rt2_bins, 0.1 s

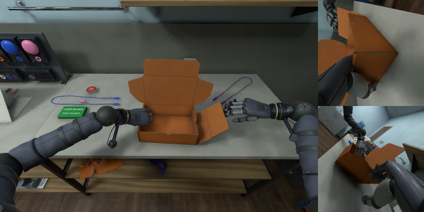R 570 -223 98, 24 57 -79, -9 82 56, 48, tips 15 15 124, 21 78 125, 4 78 125, -12 79 122, -27 80 109. L 540 165 24, 62 8 -78, -13 99 0, 13, tips 15 -34 122, 20 -60 124, 4 -63 125, -13 -64 121, -28 -64 109. Base. Head 10 45. Camera 129 13 563, 69 13 -71, 18 -98 0

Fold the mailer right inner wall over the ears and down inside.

0 126 141 133 128 128 128 129 128 128 128 128 128 128 128 128 128 128 128 128 128 128 128 128 128 128 128 128 128 255 128 128 128 128 128 128 128 128 128 128 128 128 128 128 128 128 128 128 128 128
